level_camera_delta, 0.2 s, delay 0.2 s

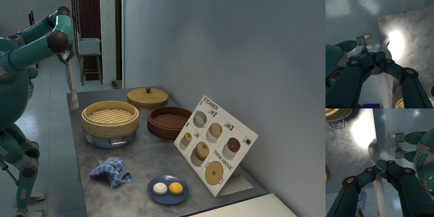R -524 419 1477, -6 100 -1, -95 -6 -30, 0, tips 0 -5 146, 12 2 146, -12 5 148. L -610 424 1735, -6 100 -2, 98 6 16, 0, tips 0 4 144, 12 2 145, -12 0 146. Base. Camera 764, 2 42 91, 100 -6 0

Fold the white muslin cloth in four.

R473490477495494512501t500529481i500481489m500475486 L462488472495494512500t500476485i500518489m500520488
